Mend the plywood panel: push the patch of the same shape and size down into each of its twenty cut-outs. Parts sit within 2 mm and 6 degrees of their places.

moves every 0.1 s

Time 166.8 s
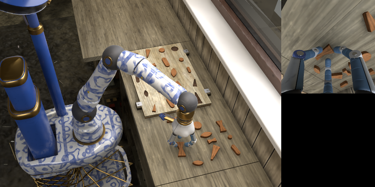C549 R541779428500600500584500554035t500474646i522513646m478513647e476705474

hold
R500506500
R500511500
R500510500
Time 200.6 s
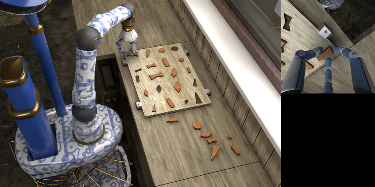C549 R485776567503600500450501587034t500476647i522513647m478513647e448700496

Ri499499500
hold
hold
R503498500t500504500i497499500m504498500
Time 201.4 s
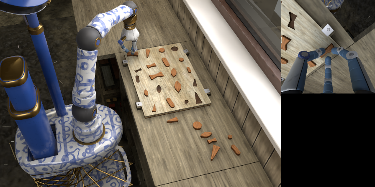C549 R487774567502600500450501587019t500483647i516509646m485509647e449700496

R504500500t500506500i496498500
R504500500500500501500t500505500i496498500m505497500
R504501500t500505500i496498500m504498500
R503501500t500505500i496498500m504498500
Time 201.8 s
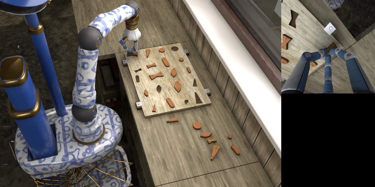C549 R489775567501600500450501587007t500490647i511507646m490506647e449701497

R502501500t500505500i496498500m505497500
Rt500505500i496498500
R501502500500500501500i496497500m505497500
R500506499i496497500
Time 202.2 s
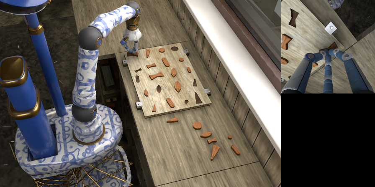C549 R489775567500600500450500587000t500493648i508505647m493505648e450701498

R500510499i498499499m503498498
R499512500t500506497i494497497m507496496
R500515500
R500516500t500511495i488493493m513492493
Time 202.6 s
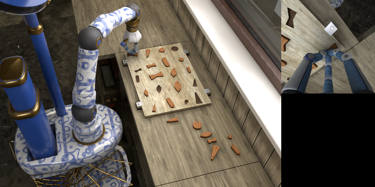C549 R489777567500600501450500587000t500494647i507505647m494505647e450701498

R500518500t500516491i482489487m519488487
R500519500t500517490i481488486m521487485
Rm520487486
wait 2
R501502498t500512493i484490489m517488489
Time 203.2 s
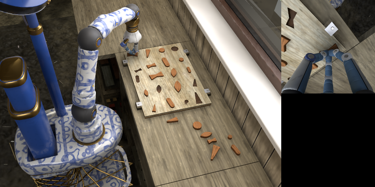C549 R490778566501600501450500587000t500496646i506505646m495505646e450701498

R503488493t500500497i496496495m504495495
R509484480500503500500t500487500i509504500m490503500
R515488468500507500500t500483500i513507501m486507500
R520495459500508500500
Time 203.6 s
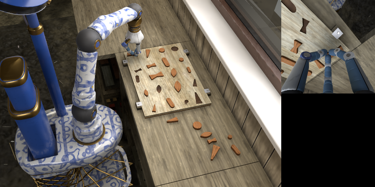C549 R493773558500600500455500589012t500485646i512507645m489506646e449699492

R522498455500508500500
R522499453500508500500
R522499453499508500500m498501500
R523499453499509500500
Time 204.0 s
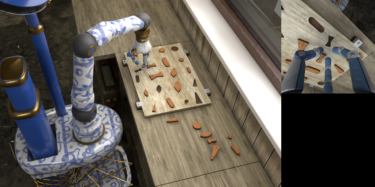C549 R502773538500600501466499594029t500477646i519511647m481511647e447697481

R523500454499509500500
R522500453499508500500
R522500453499508500500
R523499453499508500500
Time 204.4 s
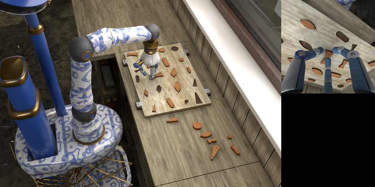C549 R511773520500600501477499597029t500477646i520511647m480511647e445696475

R523500453499508500500
R522500453499508499500
R522500454500508499500
R522500454500508500500
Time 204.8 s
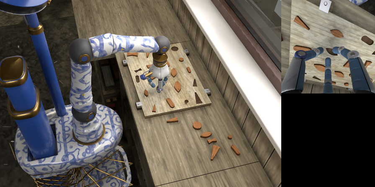C549 R522773497500600501490499599029t500477646i520511647m480511647e446696473

R523500453499508500500
R523500453499508499500
R522501454499508499500
R521504456499508500500
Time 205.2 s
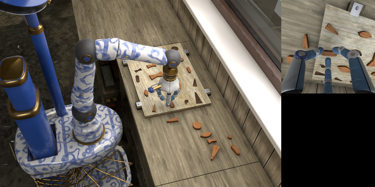C549 R531773477500600501502499600029t500477646i520511647m480511647e452697474

R520506460499508500500e521505508
R515509468499509499500
R510511478499508499500
R506511488500507499500
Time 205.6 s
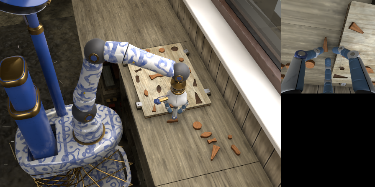C549 R538776462500600500515500599029t500477646i520511647m480511647e460699476

R503508496500505500500
R500504499
hold
hold
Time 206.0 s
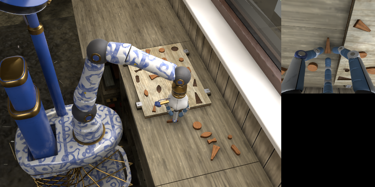C549 R538779461500600500519500598029t500477646i520511647m480511647e461699477

hold
hold
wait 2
R500507500500502500500
R501513500500503500500
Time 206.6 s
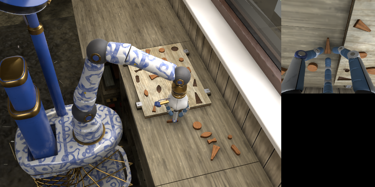C549 R538780461500600500520500598029t500477646i520511647m480511647e461699477

R501511500
R500506500
R500503499
hold
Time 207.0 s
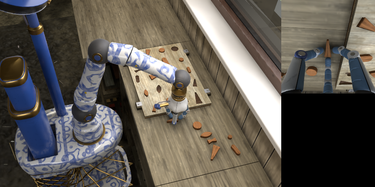C549 R538783461500600500521500598029t500477646i520511647m480511647e462700477

R500500500
hold
Rt500507500i494497500m505497500
hold
Rt500506500
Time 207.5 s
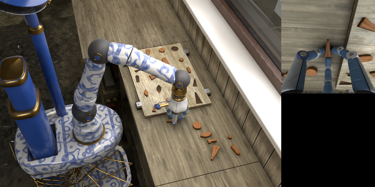C549 R538783461500600500521500598021t500482647i516509647m483510647e462700477

hold
Rt500502500i497499499
Rt500503500i496498498m502499500
Rt500504500i495497498m503499500
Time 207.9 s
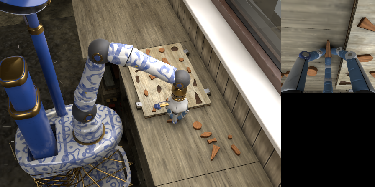C549 R538783461500600500521500598018t500484647i514509647m484509647e462700477

Rt500504499i495496497m504498499
Ri494495496m505498498
Rt500503497i494494496m505498497
hold
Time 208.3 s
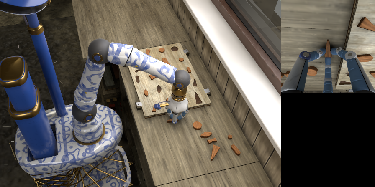C549 R538783461500600500521500598016t500484647i514508646m485509647e462700477

hold
hold
R500490500
R500481501500501500500
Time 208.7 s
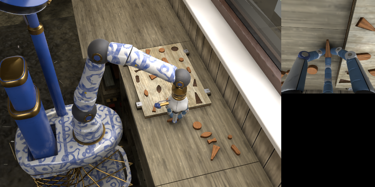C549 R538780461500600500522500598016t500484646i514507646m485508646e462699477

R503479507500505500500
R507481513500510500500
R510486519500516500500
R512490522500521500500
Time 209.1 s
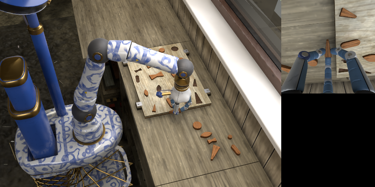C549 R541774466500600500536500593016t500484646i514507646m485508646e462700478

R513494524500525500500
R513497525500529500500
R513498525500530500500
R513499525500530500500
